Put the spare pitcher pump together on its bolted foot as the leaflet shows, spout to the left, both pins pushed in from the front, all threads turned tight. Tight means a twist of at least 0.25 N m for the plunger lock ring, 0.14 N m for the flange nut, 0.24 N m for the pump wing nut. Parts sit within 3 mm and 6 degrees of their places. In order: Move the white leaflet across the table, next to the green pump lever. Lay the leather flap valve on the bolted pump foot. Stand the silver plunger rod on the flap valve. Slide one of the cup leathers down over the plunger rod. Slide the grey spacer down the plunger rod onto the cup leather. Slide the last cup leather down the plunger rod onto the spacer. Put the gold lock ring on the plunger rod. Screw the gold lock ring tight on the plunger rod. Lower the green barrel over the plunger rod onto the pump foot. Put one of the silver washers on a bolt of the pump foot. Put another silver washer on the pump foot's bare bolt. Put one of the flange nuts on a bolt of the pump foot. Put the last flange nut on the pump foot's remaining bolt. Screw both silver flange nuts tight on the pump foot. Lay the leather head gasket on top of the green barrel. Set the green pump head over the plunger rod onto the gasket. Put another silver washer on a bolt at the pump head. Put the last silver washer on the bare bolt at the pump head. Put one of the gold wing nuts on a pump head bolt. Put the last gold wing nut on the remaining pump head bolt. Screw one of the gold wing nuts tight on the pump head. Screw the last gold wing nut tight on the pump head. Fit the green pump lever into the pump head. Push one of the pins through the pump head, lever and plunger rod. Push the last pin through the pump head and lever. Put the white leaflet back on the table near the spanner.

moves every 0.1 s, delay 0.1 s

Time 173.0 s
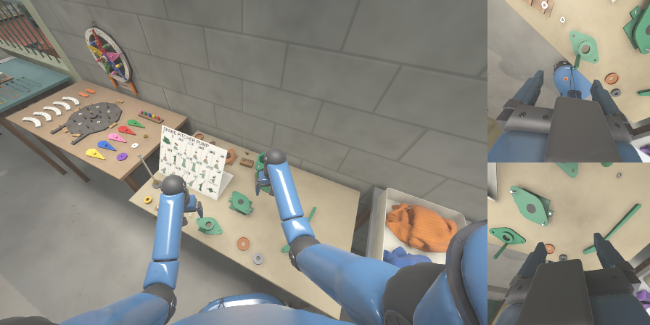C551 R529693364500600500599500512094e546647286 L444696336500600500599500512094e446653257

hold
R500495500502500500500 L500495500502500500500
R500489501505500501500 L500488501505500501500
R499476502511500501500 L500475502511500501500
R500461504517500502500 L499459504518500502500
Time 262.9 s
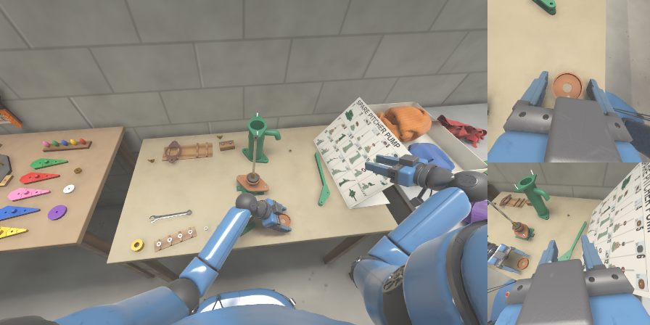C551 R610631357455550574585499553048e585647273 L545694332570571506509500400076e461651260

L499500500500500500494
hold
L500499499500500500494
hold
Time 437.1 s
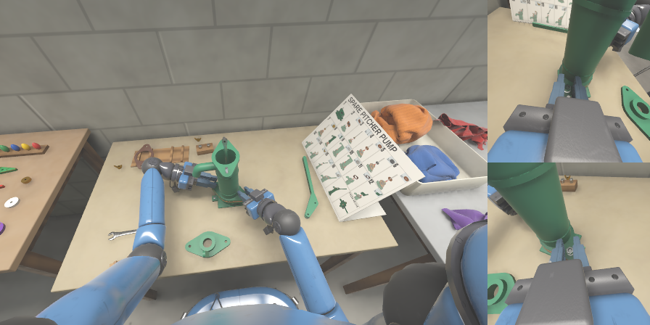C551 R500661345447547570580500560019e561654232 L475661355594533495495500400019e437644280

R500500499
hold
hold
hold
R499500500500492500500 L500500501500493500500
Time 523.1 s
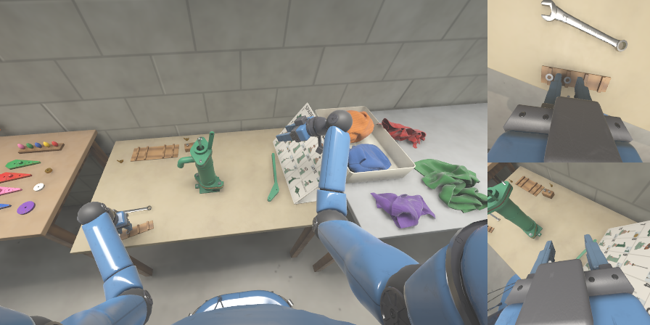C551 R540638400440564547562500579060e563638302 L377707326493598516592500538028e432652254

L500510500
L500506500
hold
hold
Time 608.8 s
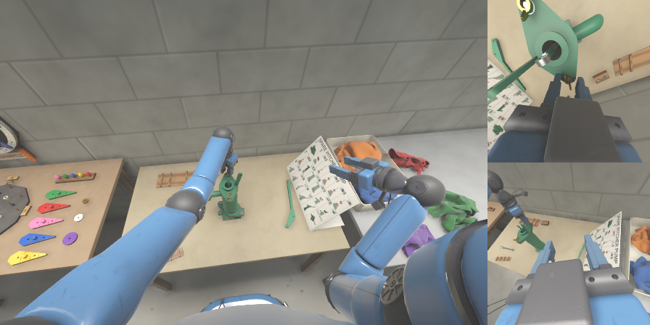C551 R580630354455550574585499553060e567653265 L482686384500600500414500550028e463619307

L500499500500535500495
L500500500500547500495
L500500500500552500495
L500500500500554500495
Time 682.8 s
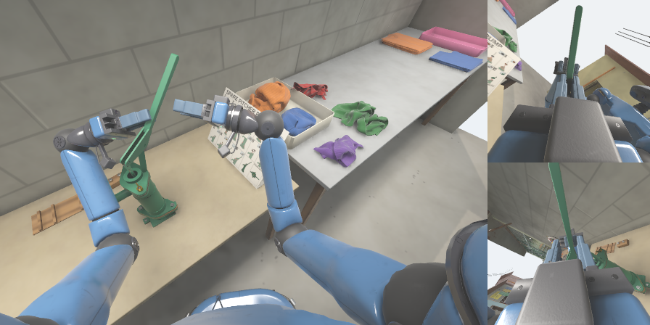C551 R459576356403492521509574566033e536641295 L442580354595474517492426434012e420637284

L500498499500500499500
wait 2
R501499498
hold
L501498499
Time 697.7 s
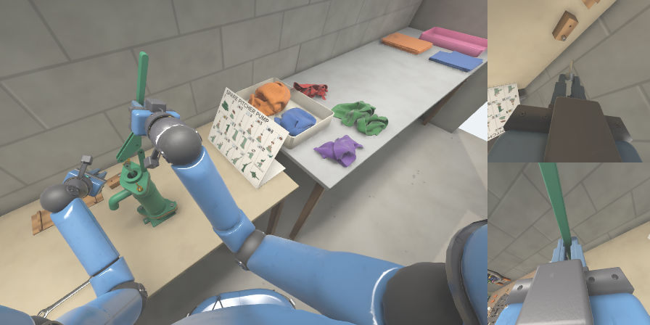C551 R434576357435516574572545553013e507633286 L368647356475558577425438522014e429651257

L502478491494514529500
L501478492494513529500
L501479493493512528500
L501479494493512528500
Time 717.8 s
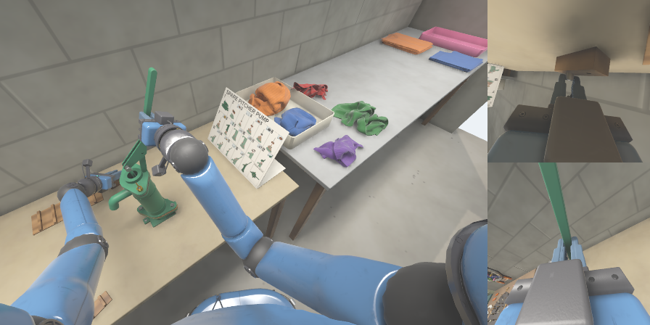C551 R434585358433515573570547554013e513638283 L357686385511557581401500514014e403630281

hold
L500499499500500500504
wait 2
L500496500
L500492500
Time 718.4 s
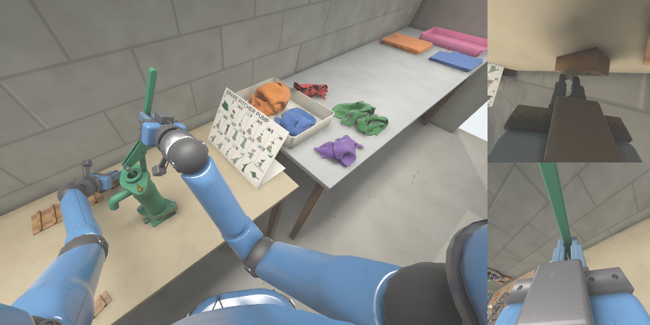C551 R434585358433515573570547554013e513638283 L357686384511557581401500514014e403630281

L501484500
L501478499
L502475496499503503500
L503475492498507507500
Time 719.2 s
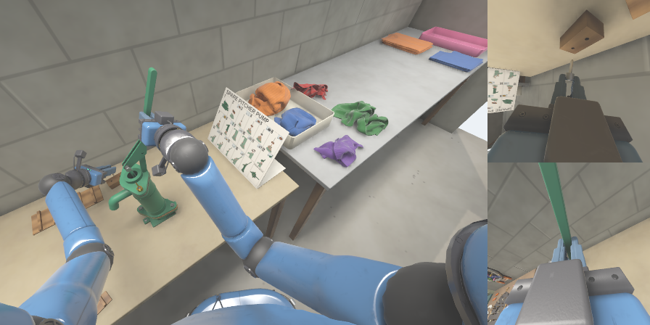C551 R434585358433515573570547554013e513638283 L359671378514565575407482532014e407635277

L504491464490522521500
L503491463490521521500
L502491465490521521500
L501490468490520522500
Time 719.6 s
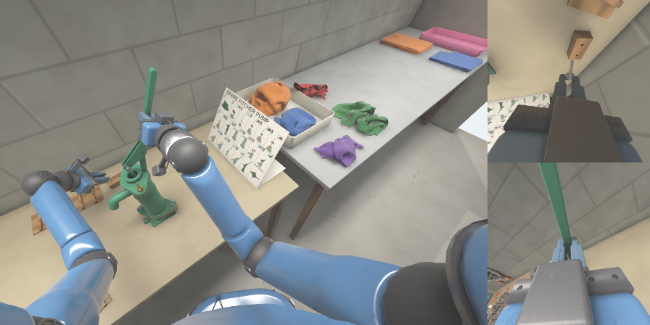C551 R434585358433515573570547554013e513638283 L360666360511580559436461566014e410640272

L501490471490520522500
L500489473490520523500
L500487476490519523500
L500485479491519523500
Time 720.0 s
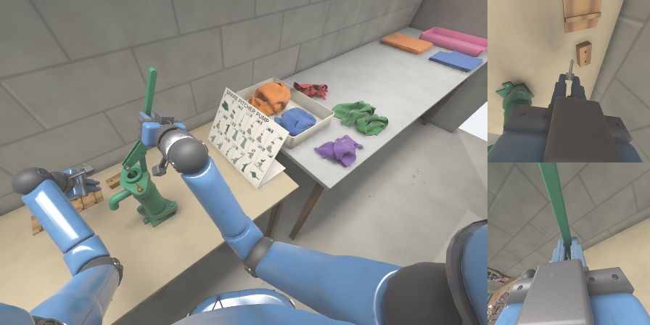C551 R434585358433515573570547554013e513638283 L360662349499589546469456584014e413642270

L500484481490519523500
L500482482490518524500
L501480484490518524500
L501479486489518524500
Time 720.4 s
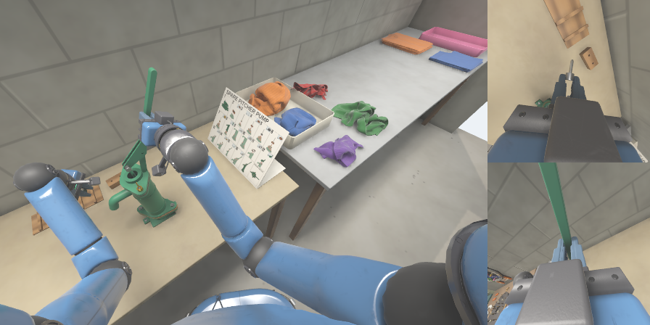C551 R434585358433515573570547554013e513638283 L360655340478591536509466593014e418644269

L504479486488517523500
L508481485487516523500
L512485483484515522500
L516489481482513521500
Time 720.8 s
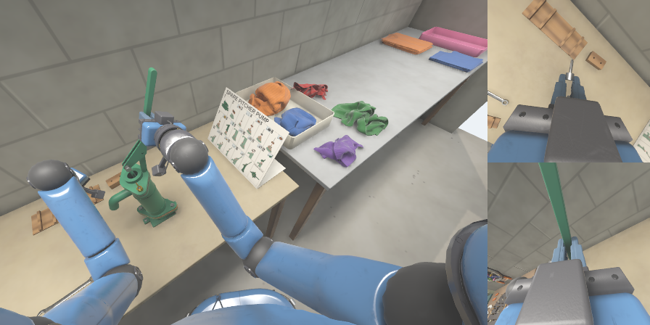C551 R434585358433515573570547554013e513638283 L363645333452583527545497589014e427648266

L521493478481512520500
L525496476479512520500
L527498474478511519500
L528499473478510519500
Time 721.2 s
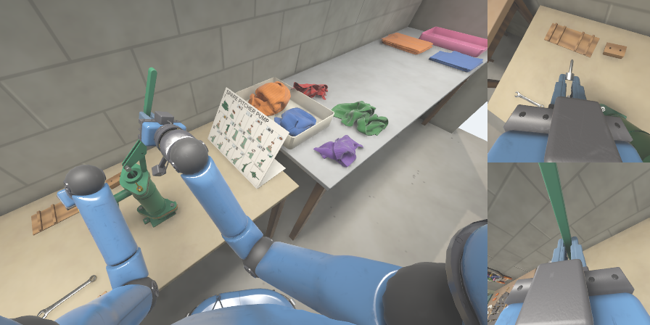C551 R434585358433515573570547554013e513638283 L372643323431571514556539573014e439653257

L529499472478509519500
L529498471478508520500
L528496472478508521500
L527493473479509521500
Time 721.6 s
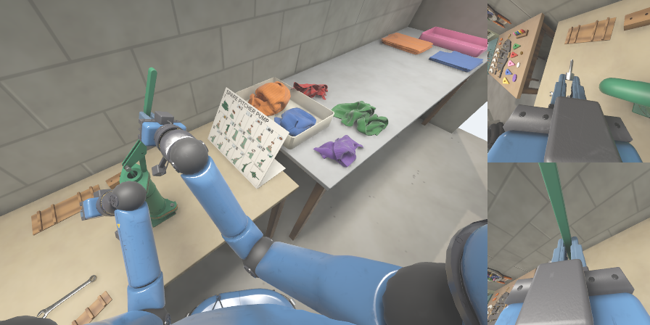C551 R434585358433515573570547554013e513638283 L385642310414551504547576546014e446655239

L526489475481509522500
L524485478482509524500
L524481483484509525500
L525478489485509525500
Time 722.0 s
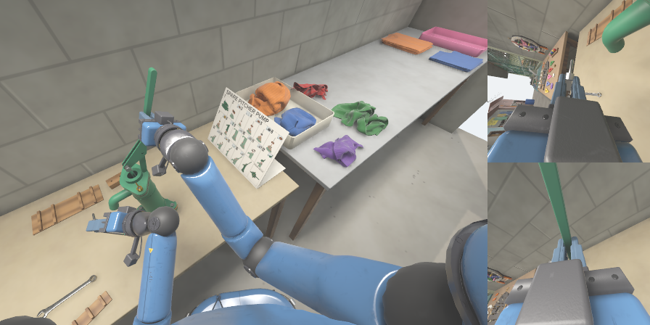C551 R434585358433515573570547554013e513638283 L397636300402519507520597515014e444654221

L527476495485508526500
L531475502486507527500
L538476513488504526500
L543478524490500524500
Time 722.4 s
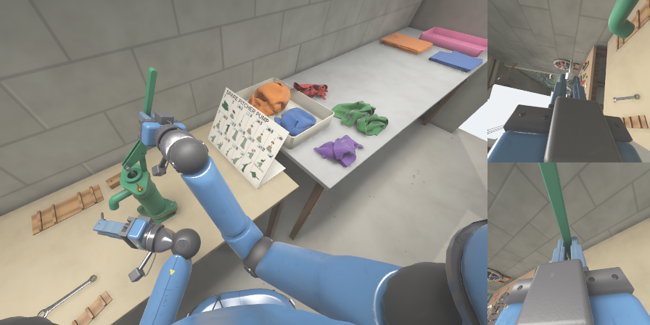C551 R434585358433515573570547554013e513638283 L408626298402487517486599495014e439653215

L540482536492496518500
L534485546494492511500
L528483549496490506500
L523480546497490504500
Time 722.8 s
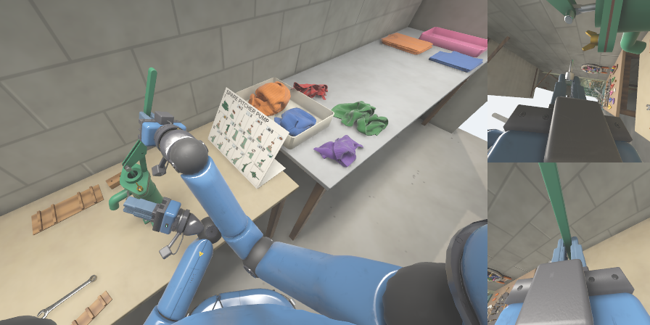C551 R434585358433515573570547554013e513638283 L427617316408462513460589478014e449655241

L516481539497492502500
L509484531498495501500
L503489521499497501500
L500494513
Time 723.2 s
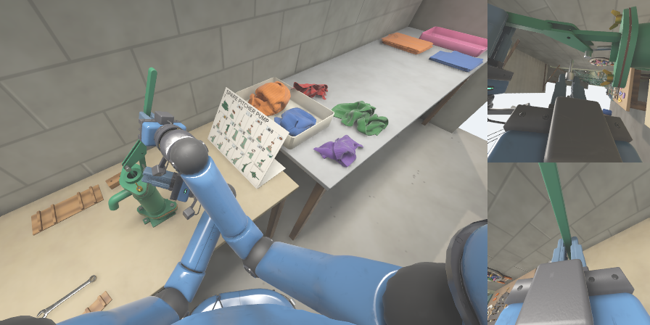C551 R434585358433515573569547554013e513638283 L433610330409459504460587471014e455653256

L499497506
L499498502500500500500
hold
hold
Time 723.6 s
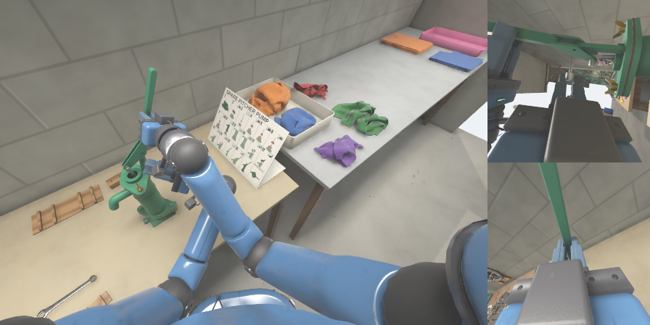C551 R434585358433515573570547554013e513638283 L433608334409459503460586470014e457652260

hold
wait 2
R499498498
hold
R499498498
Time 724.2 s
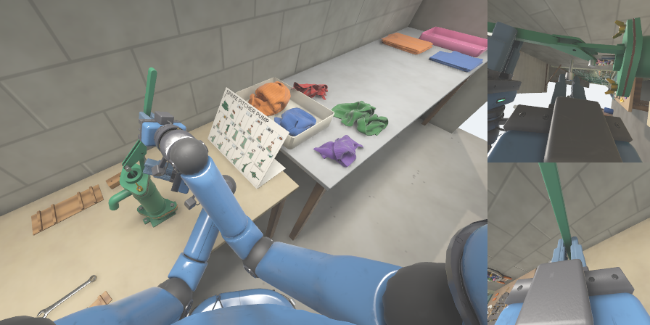C551 R434585357433515573570547554013e512638283 L433608334409459503460586470014e457652260

hold
hold
hold
L499500501500499500500
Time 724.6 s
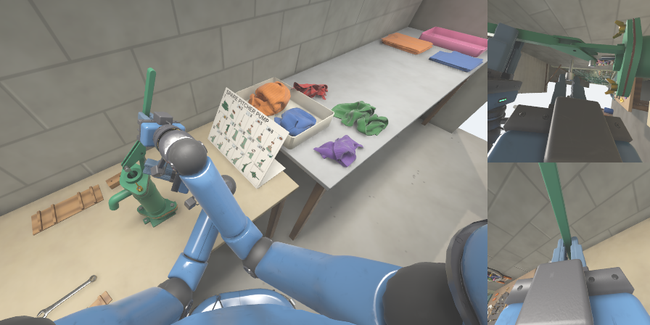C551 R434585357433515573570547554013e512638282 L433608334409459503460586470014e457652260

L497500504
L496500506
L496501506500499500500
L496500505
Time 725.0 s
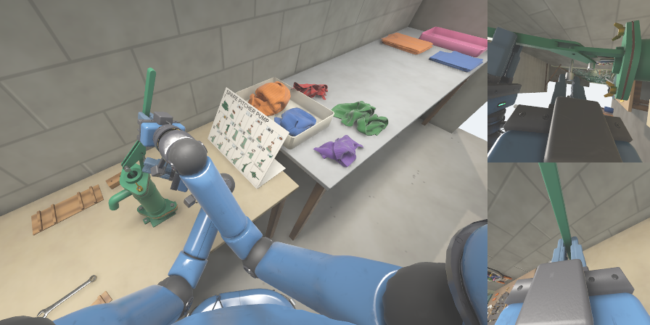C551 R434585357433515573570547554013e512638282 L431609336409459502460586470014e457651262

L497499504
L497499503
L497499503
L498499503
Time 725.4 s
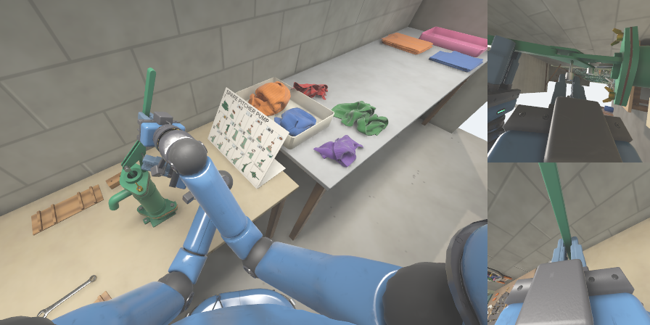C551 R434585357433515573570547554013e512638283 L429609338409459502460586469014e457651264

L498500502
L498500502
L498500502
hold
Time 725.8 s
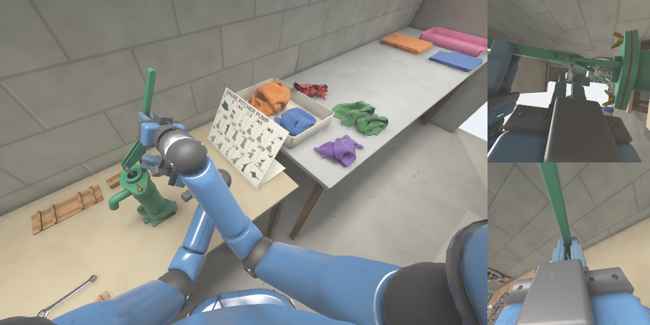C551 R434585357433515573570547554013e512638283 L428609340409458502460586469014e457650265

hold
hold
L499500501
L498500502
L498500503
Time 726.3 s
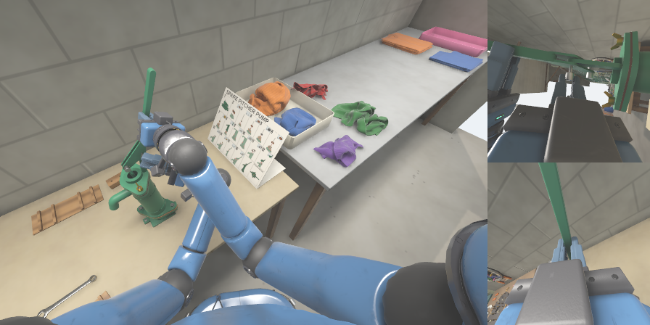C551 R434585357433515573570547554013e512638283 L428609340409458502460586469014e456650265

L497500503
L497500503
L497500503
L498500503
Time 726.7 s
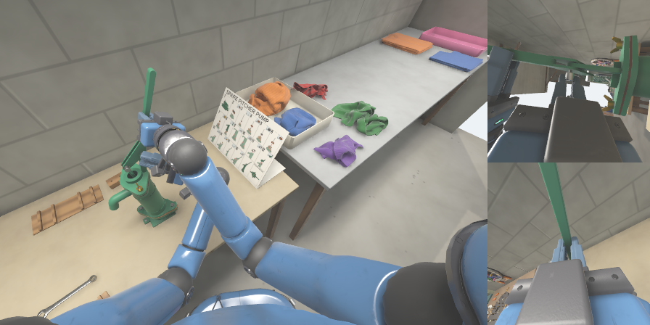C551 R434585357433515573570547554013e512638283 L427609342409458502460586469014e456650266

L498500502
hold
hold
L500500500
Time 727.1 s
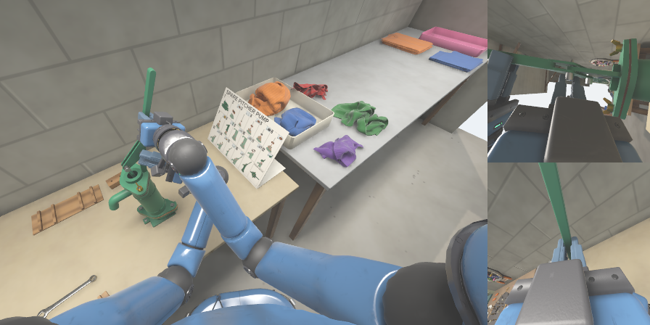C551 R434585357433515573570547554013e512638283 L426609343409458502460586469014e456650267

hold
R500499499500500500521
hold
hold
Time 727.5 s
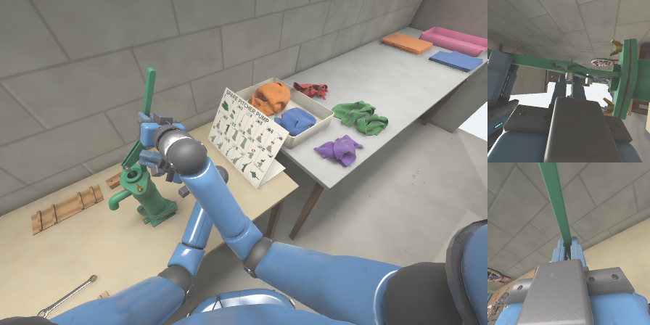C551 R434585357433515573570547554013e512638283 L426609343409458502460586469014e456650267

hold
hold
hold
hold
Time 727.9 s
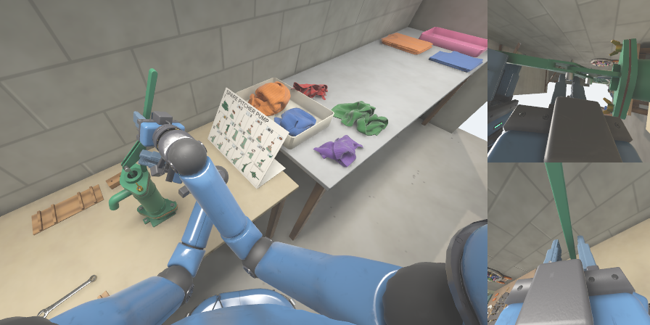C551 R434585357433515573570547554034e512638283 L426609343409459502460586469014e456650267

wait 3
R500500501
hold
R500500500
hold
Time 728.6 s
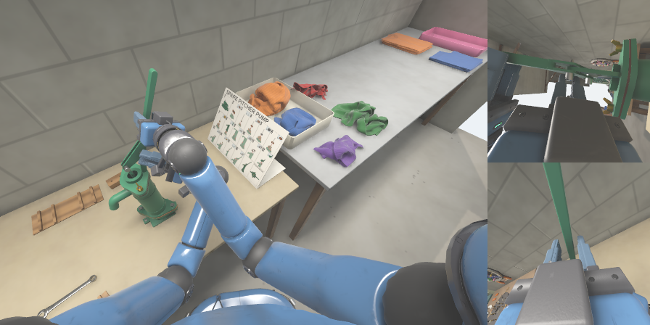C551 R434585358433515573570547554034e512638283 L426609343409459502460586469014e456650267

hold
hold
L500500500500500500510
hold
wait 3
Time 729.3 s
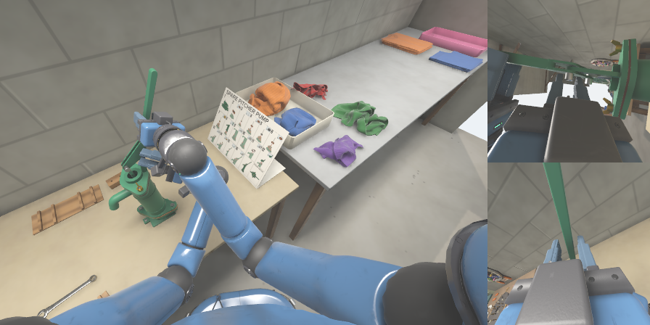C551 R434585358433515573570547554034e512638283 L426609343409459502460586469024e456650267

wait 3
R505499495 L507501496
R510498489 L514503491
R517499486 L515505484500501501500
R523503489498500499500 L510505476501503503500
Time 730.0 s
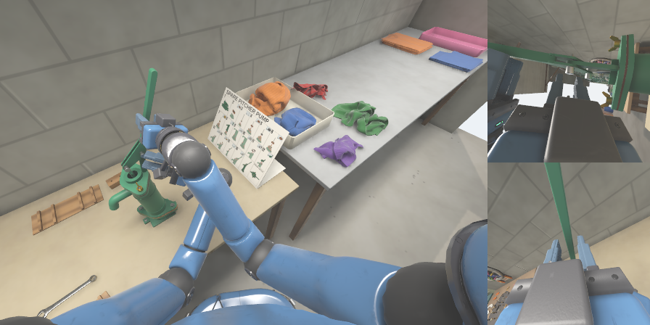C551 R438585354433515573570547554034e514640281 L431611339409458502460586469024e457651264

R530515503496500498500 L494500465502506506500
R537526518495500497500 L476496456503508508500
R541532524493500496500 L464492454504508506500
R542533525493500497500 L458491458505507500500
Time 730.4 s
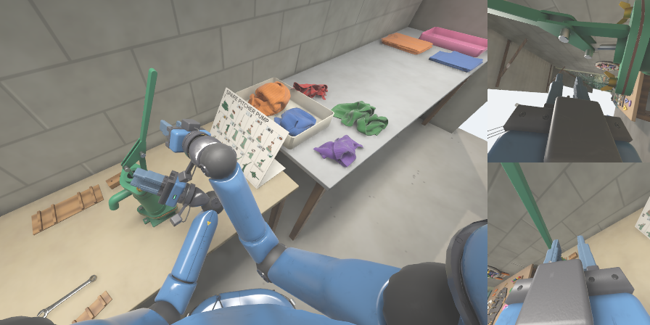C551 R452593358434522572571548551034e522644281 L424610324414451509450583477024e451655248

R544533523493500497500 L451497467507506489500
R546533521493500498500 L447504478510505479500
R547532522493500498500 L450510491512504473500
R546531523494500497500 L457515501513504471500
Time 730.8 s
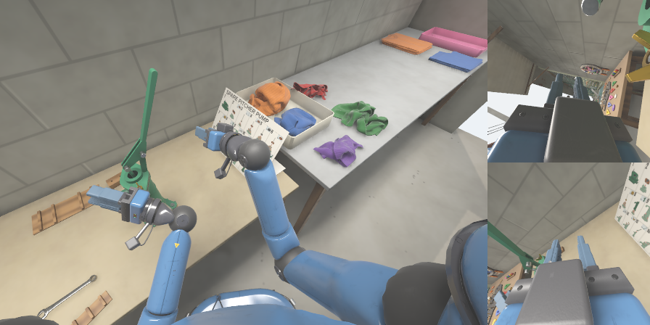C551 R474609370435533568573551546034e537648281 L400610311404473512472596494024e446655231

R544530522494500497500 L465517508515504471500
R542528520495500497500 L471518512515505471500
R535523516496499497500 L476516516516506471500
R527518512496499498500 L479512517517506472500
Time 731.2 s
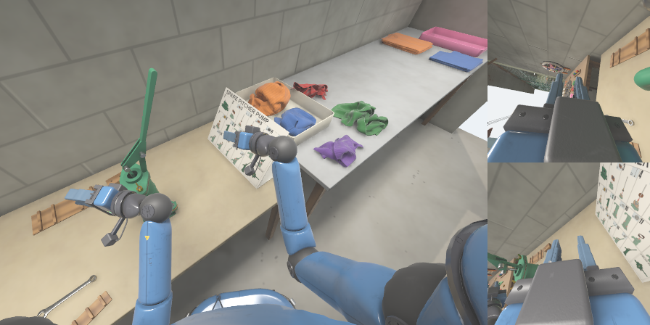C551 R491621377436540565575551543034e544649281 L387617315402508517510598514024e447656236

R519512509 L482509518518507473500
R511507506499501499500 L484506519518507473500
R505503502 L485503518518506473500
L486500517518506473500
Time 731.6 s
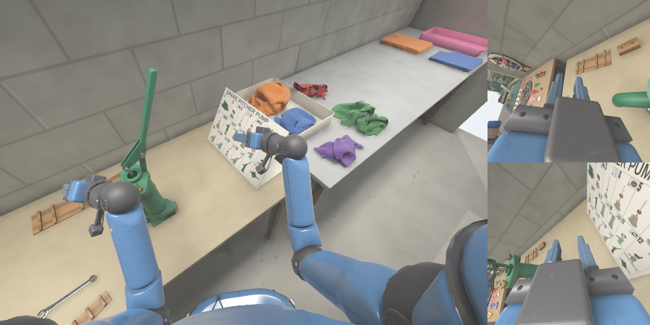C551 R498625381436543564575551541034e547649282 L379621323414540533550578536024e444655248

L488498516518506473500
L489497517517505474500
R500500500 L491499522517502475500
L494502525517499475500
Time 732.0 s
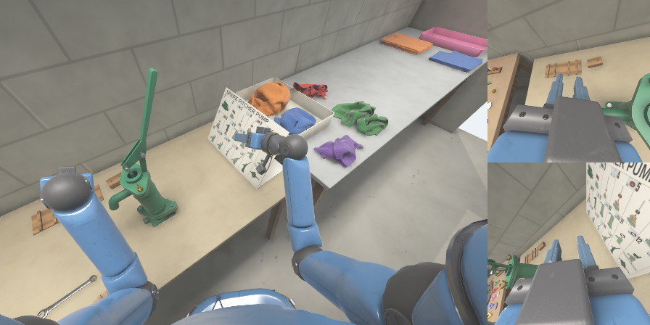C551 R498625381436543564576551541034e548649282 L374620331438558552578540549024e435652259

L497505524514497478500
L498506520510497483500
L499504514507497489500
L500503508504498493500
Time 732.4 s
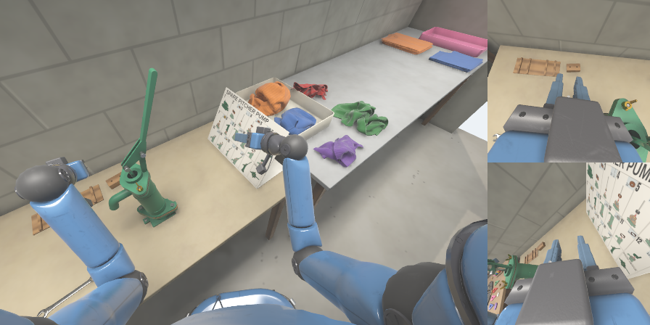C551 R498626381436543564576551541034e548649281 L372622340454564561582505557024e427649264

L500501504502499496500
L500500501
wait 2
R500499500
R500496500e500496501 L500496499e500497500
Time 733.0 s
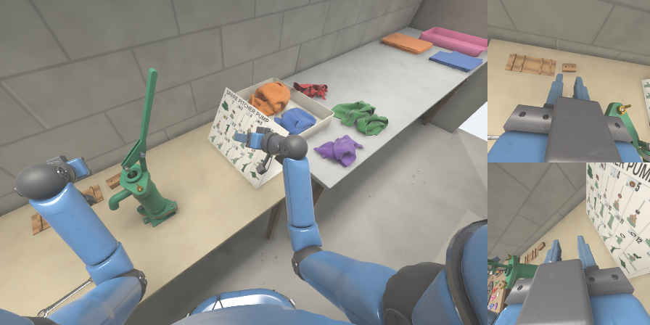C551 R498626381436543564576551541034e548649282 L372623342456565562582499558024e426648265

R500491500e500491501 L500491499e500491500
R500485499e500485500 L500485500e501485499
R500480499e500480501 L500480500e500481500
R500476499e500478503 L500475500e498478502
